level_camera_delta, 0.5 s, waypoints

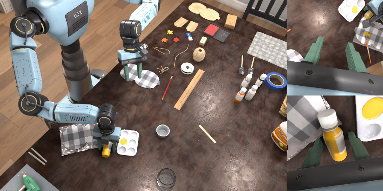R -113 1108 503, -3 97 -23, 99 0 -13, 52. L -5 887 735, 7 90 -42, -92 -10 -38, 46. Camera 1885, 4 81 58, 100 -4 0

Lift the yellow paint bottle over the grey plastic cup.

R500500500500500500486 L500500500500500500500
